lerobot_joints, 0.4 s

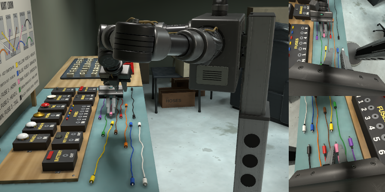R joints 89 2 -113 80 -31 22 65, 486 130 25, -23 60 -76, 93 38 2, 12. L joints 123 73 -119 136 -46 20 77, 381 258 179, 7 -64 -76, -99 -12 0, 23. Torso joints 709. Base. Camera -103 1410 536, 31 -90 -30, -95 -32 -1
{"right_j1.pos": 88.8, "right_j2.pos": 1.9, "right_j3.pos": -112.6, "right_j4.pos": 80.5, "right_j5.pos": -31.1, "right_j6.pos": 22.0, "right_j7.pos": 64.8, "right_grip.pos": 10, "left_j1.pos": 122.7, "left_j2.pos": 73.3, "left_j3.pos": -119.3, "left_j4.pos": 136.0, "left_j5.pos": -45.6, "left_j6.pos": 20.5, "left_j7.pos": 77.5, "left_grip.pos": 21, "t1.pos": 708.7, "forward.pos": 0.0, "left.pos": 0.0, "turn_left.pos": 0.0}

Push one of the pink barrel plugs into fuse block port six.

{"right_j1.pos": 96.7, "right_j2.pos": 8.2, "right_j3.pos": -111.1, "right_j4.pos": 98.9, "right_j5.pos": -28.2, "right_j6.pos": 10.4, "right_j7.pos": 61.0, "right_grip.pos": 0, "left_j1.pos": 122.1, "left_j2.pos": 73.3, "left_j3.pos": -119.6, "left_j4.pos": 136.0, "left_j5.pos": -45.3, "left_j6.pos": 19.9, "left_j7.pos": 77.0, "left_grip.pos": 21, "t1.pos": 712.4, "forward.pos": 0.0, "left.pos": 0.0, "turn_left.pos": 0.0}
